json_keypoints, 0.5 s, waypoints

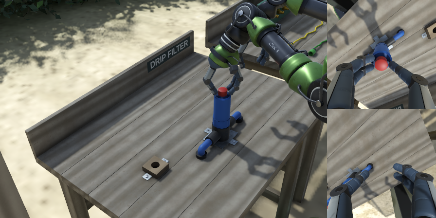R 484 -4 195, 0 0 -100, -34 -94 0, 54, tips 0 -36 146, 12 34 147, -12 35 147. L 433 197 199, -1 -1 -100, 50 87 -1, 31, tips 0 25 145, 12 -24 147, -12 -24 146. Camera -215 913 847, 64 -48 -60, -63 -78 -6
{"right": {"points": [484.3, -3.5, 314.7, 497.0, 30.9, 194.6, 471.7, -38.4, 194.7], "thumb": [0.0, -36.2, 145.9], "index": [11.5, 34.4, 146.5], "middle": [-11.5, 34.7, 146.7]}, "left": {"points": [433.3, 198.5, 318.6, 445.4, 219.5, 198.3, 420.0, 174.9, 198.9], "thumb": [0.0, 24.6, 144.9], "index": [11.5, -23.9, 146.6], "middle": [-11.5, -23.7, 146.4]}}

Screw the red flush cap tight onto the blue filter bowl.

{"right": {"points": [484.1, -3.6, 314.8, 496.8, 30.7, 194.8, 471.5, -38.6, 194.9], "thumb": [0.0, -35.4, 145.0], "index": [11.5, 34.7, 146.5], "middle": [-11.5, 34.9, 146.7]}, "left": {"points": [433.4, 197.4, 319.6, 433.6, 218.3, 199.7, 433.3, 177.3, 199.5], "thumb": [0.0, 20.0, 145.4], "index": [11.5, -18.8, 146.7], "middle": [-11.5, -16.4, 146.4]}}
